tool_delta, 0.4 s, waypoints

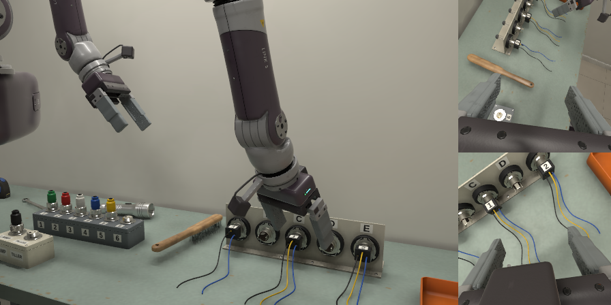R 127 266 695, 36 86 36, 67 3 -74, 94. L -209 99 892, 60 76 -24, -27 -9 -96, 94. Camera 397, 0 18 98, 100 0 0

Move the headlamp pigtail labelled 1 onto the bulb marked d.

R510434538523515459500 L500500500500500500500
